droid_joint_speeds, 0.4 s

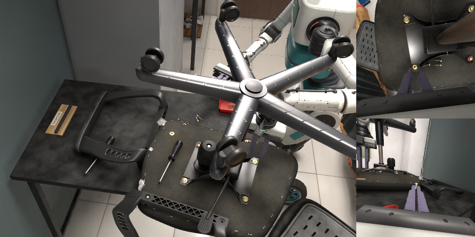R joints 27 -1 -69 82 -35 -5 -120, 436 287 828, 45 90 1, 90 -45 0, 4. L joints 87 116 -86 103 92 -91 70, 226 611 858, 1 -1 -100, 99 -14 1, 21. Torso joints 278. Base. Camera 338 1448 1845, 13 -69 -72, -98 -21 2

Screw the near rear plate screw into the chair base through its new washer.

[0.01, -0.01, -0.01, 0.00, 0.01, -0.01, 0.00, 1.00, 0.11, -0.12, -0.04, 0.46, 0.10, 0.09, 0.43, 0.83, -0.002, 0.000, 0.000, 0.000]
